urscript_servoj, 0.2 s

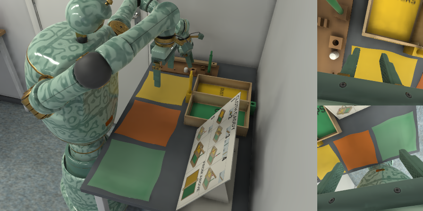R joints 140 9 -94 87 -91 117 -141, 411 11 398, 0 0 -100, 0 -100 0, 110. L joints 67 109 -71 124 101 -66 45, 365 502 137, 32 3 -95, 12 -99 1, 40. Torso joints 268. Base. Camera 714 -743 971, -30 69 -66, 92 39 0
servoj([2.4384, 0.1627, -1.6333, 1.5147, -1.5825, 2.0362, -2.4618]) # right
rq_move(0) # right
servoj([1.1736, 1.9083, -1.2454, 2.1687, 1.7665, -1.1546, 0.7915]) # left
rq_move(162) # left
set_torso([0.268])
set_base([0.000, 0.000, 0.0000])

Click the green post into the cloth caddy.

servoj([2.4394, 0.1626, -1.6335, 1.5146, -1.5825, 2.0372, -2.4624]) # right
servoj([1.1944, 1.9024, -1.3108, 2.0009, 1.7864, -1.0237, 0.5674]) # left
set_base([0.000, 0.000, 0.0001])
